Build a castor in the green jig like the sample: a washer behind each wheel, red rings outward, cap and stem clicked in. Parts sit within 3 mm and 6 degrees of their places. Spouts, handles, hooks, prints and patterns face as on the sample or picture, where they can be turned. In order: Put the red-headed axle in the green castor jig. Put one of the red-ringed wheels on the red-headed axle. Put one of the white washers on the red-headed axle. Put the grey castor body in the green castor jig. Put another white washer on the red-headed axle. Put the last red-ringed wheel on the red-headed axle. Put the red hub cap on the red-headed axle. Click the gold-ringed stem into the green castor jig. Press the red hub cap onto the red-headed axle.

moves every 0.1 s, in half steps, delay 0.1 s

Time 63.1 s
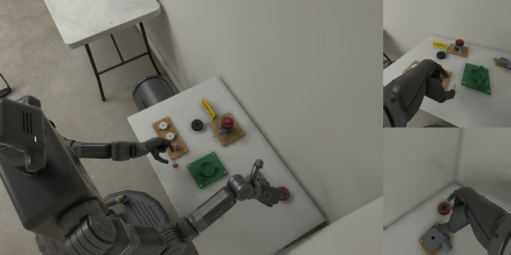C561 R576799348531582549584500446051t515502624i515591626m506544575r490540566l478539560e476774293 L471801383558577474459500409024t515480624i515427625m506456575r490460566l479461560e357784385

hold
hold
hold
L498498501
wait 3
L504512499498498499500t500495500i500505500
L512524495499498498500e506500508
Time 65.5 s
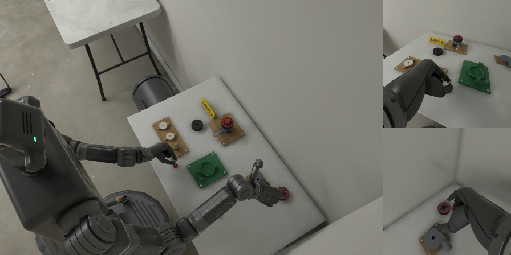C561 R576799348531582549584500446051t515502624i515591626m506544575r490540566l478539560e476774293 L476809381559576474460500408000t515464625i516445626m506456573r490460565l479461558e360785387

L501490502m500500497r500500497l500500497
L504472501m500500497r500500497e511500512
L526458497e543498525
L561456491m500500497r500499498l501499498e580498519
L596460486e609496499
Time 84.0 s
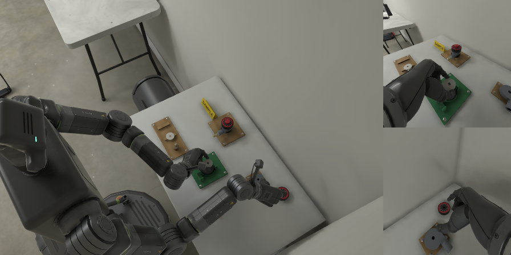C561 R576799348531582549584500446051t515502624i515591626m506544575r490540566l478539560e476774293 L511801375559581504507500400021t515480625i515432626m507456566r490458559l478459553e424759397

L495522503
L498530501
L498536499
L498534501
L498526499
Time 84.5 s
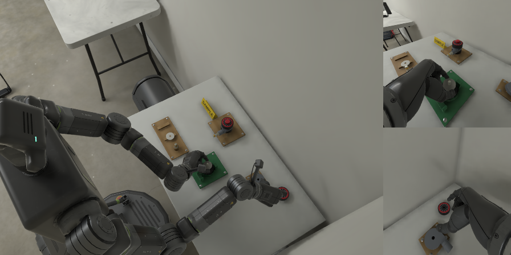C561 R576799348531582549584500446051t515502624i515591626m506544575r490540566l478539560e476774293 L511809376559581505507500400021t515480625i515432626m507456566r490458559l478459553e423761395

L498512499
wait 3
L498498501
L497498503
hold
hold
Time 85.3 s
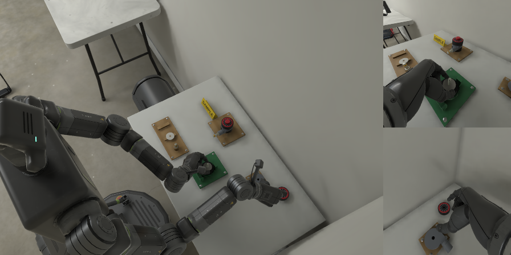C561 R576799348531582549584500446051t515502624i515591626m506544575r490540566l478539560e476774293 L511812376559581504507500400021t515480625i515432626m507456566r490458559l478459553e422762394

hold
Lt500496499i501504499
L498500501t499500500i500500501
Lt500501500i500499500
R495498503 L498498501t500501500i500498500
R485508510 L498496501t500502500i500498499
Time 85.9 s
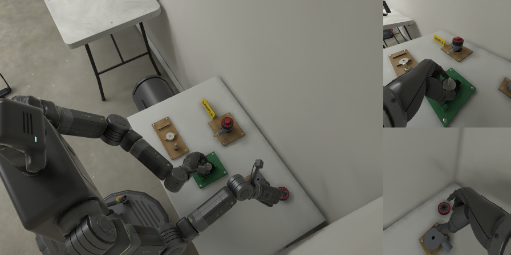C561 R576799348531582549584500446051t515502624i515591626m506544575r490540566l478539560e476774293 L511812376559581504507500400023t515481625i515431626m507456566r490458559l478459553e422762394

R472520519 L496492501t500503500i500497500
R453536532e477514500 L490480499t500507500i500490500m500500503r500500502l500500502e503494511
R442546541500498500500e477514493 L480468503t500509500i500488500m500501505l500500503
R445544538e484510489 L459462519500502500500t500506500m500500506
R461530528e495504488 L436466540499504502500t500501500m500500505r500500502l501502503
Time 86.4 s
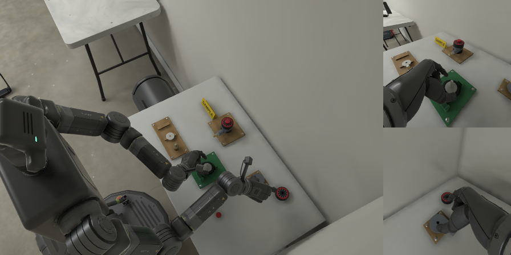C561 R567807355530582549585500447051t515502624i515591626m506544575r490540566l478539560e471776293 L508808376559581504507500400036t515489625i515420626m507457570r490458561l478459556e422762396

R479514515e501500490 L422474560500506500500i500499500l501501503
R490504505 L417484571500506500500r500500502l501501503
L415490577500506500500r500500502e422500590
L415490575500506500500e418492587
L415490575500506500500r500501501e413484583
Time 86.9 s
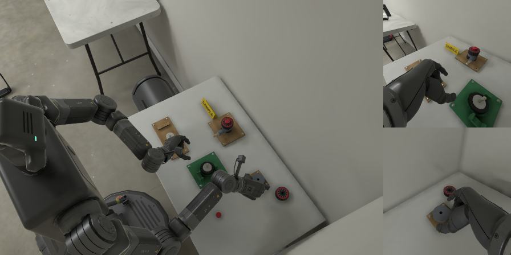C561 R563811358530582549585500447051t515502624i515591626m506544575r490540566l478539560e471777292 L489803392559581501502500400037t515489625i515417626m507456574r490458564l479461559e406763417

L415492575500506500500r500501501e409478577
L415496577500506500500e404472572
L420506574500506500500r500501501e405470562
L440534564500506500500r500501501e419478543
L466560546500508500500e444490519
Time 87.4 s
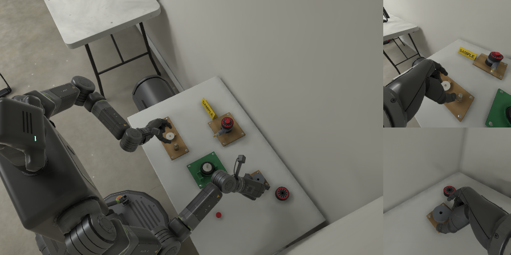C561 R563811358530582549585500447051t515502624i515591626m506544575r490540566l478539560e471777292 L469803411559581498497500400037t515489625i515417626m507456574r490459565l479461560e384757436

L489562524r500500501e475502501
L502544507500504500500e495508494
L504522499
L502508499
hold
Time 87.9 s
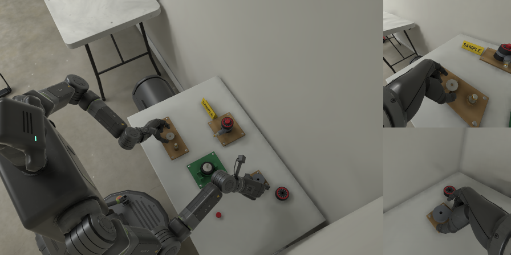C561 R563811358530582549585500447051t515502624i515591626m506544575r490540566l478539560e471777292 L467814415559581496493500400037t515489625i515417626m507456574r490460566l479461560e377757438

hold
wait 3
R499498498 L501496496
hold
hold
R501498498
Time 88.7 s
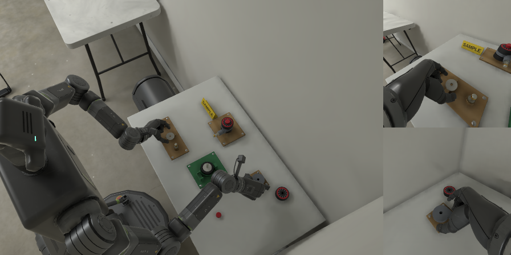C561 R563811358530582549585500447051t515502624i515591626m506544575r490540566l478539560e471777292 L467814415559581496493500400037t515489625i515417626m507456574r490460566l479461560e377757437

hold
hold
R502512509t499506500i500497500
R504524516
R503526520498500499500t500505500i500497500e508494517
R504520514t500505500i500497500e510492509
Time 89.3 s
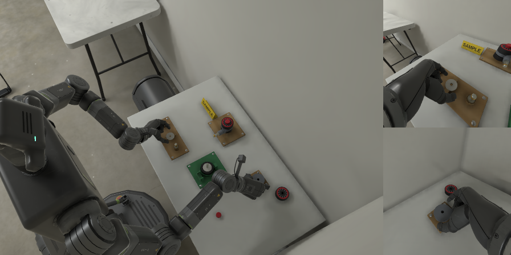C561 R564814360530582549585500447045t515507624i515589626m506544575r490540566l478539560e471776293 L467814415559581496493500400037t515489625i515417626m507456574r490460566l479461560e377757437

Rt500504500i500496500e510494503
R500502500t500504500
Rt500504500i500496500
Rt500504500i500496500
Ri500496500
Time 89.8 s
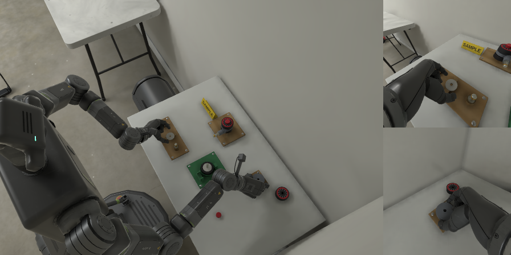C561 R564816361531582548585499447036t515512624i515583626m506544575r490540566l478539560e472775294 L467814415559581496493500400037t515489625i515417626m507456574r490460566l479461560e377757437

Rt500503500i500496500
Rt500503500i500495500
Rt500499500i500499500
Rt501504500i501496500m500500499l501501499
R498490499t501510499i501491499m500500497r500500497l501501498
R498476499t501514498i501488498l501500497
R482462503i501488498m500500497r500500497l501500497
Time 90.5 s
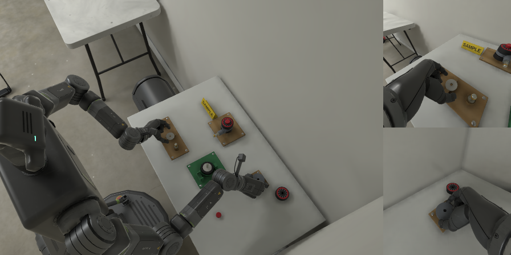C561 R564816361530582548585500447032t515515624i515579626m506544574r490540566l479539559e472775294 L467814415559581496493500400037t515489625i515417626m507456574r490460566l479461560e377757437

R451454511t500514498i501486498m500500497r500500497
R422454519m500500497r500500497l501500498e472516481
R405458524m500500497r500500497l500500498e473514478
R399464525m500500497r500500497l500500498e472514481
R397468526502500501500e478510483
